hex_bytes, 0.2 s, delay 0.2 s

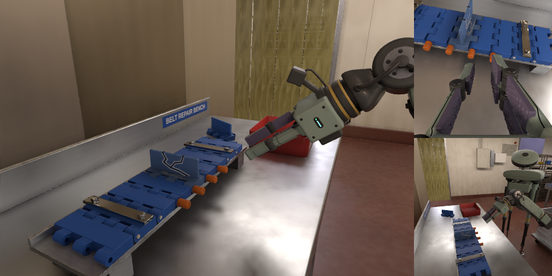R 91 181 484, -73 60 33, 34 -10 94, 24. Base. Camera 302, 0 32 95, 100 1 0

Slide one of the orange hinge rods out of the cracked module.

79A79A83F7B883A88BCCB800800800
